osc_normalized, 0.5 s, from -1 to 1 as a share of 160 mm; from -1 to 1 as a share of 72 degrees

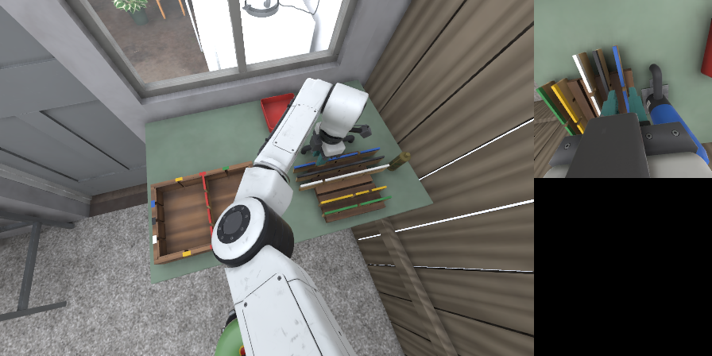R 838 207 89, -1 0 -100, 77 64 -1, 22. Base. Head 27 67. Camera 494 221 644, 34 17 -92, 45 -89 0

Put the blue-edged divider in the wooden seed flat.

[0.001, 0.001, -0.058, 0.000, 0.000, 0.000, 0.53, 0.000, 0.000, 0.000, 0.000, 0.000]
